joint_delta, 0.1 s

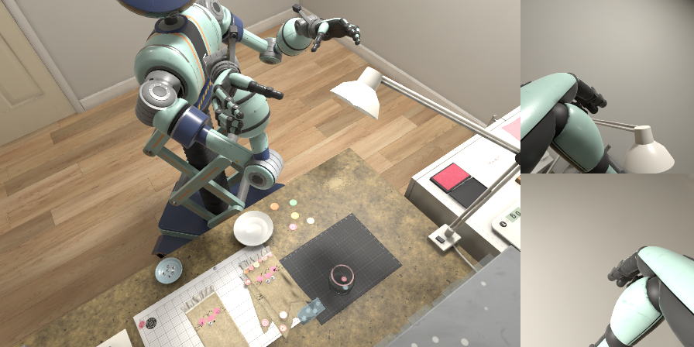R joints 61 12 -4 143 124 102 -117, 406 -410 592, 89 -45 -2, -42 -86 28, 96, tips 15 -12 123, 21 106 124, 4 106 125, -13 107 122. L joints 33 29 -19 126 58 -31 71, 510 44 435, 6 -100 5, -92 -8 -39, 96, tips 15 12 123, 21 -106 124, 4 -106 125, -13 -107 122. Torso joints 359. Camera 556 -892 1044, -20 58 -79, 97 21 -9

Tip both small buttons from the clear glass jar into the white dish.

R490501501505500498505500 L493503499499504507493500 T523
